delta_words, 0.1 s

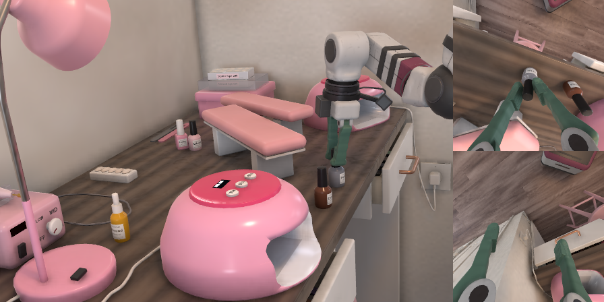R 639 329 1362, 0 100 0, -94 0 -34, 100. L 180 377 1045, -10 99 7, 14 8 -99, 18. Camera 440, -3 31 95, 100 10 0

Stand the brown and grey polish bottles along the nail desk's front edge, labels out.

R left 1 L down 1 tipaway 0 open 12
